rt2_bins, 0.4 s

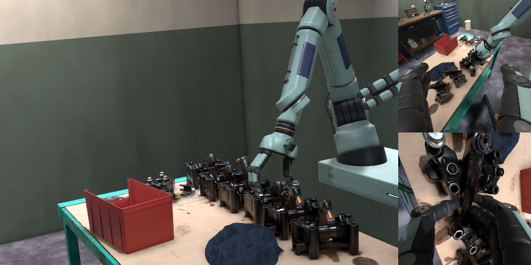R 569 -8 60, 46 10 -88, 87 -25 43, 22, tips 0 -22 175, 15 22 177, -15 23 177. L 422 282 355, 57 -67 -47, -78 -62 -5, 152, tips 0 92 177, 15 -91 178, -15 -91 178. Camera 1452 1361 578, -43 -88 -20, -89 46 -8

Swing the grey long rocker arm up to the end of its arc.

0 129 129 136 108 132 128 244 128 128 128 128 127 128 128 127 128 128 128 128 128 128 128 0 128 128 128 128 128 128 128 128 128
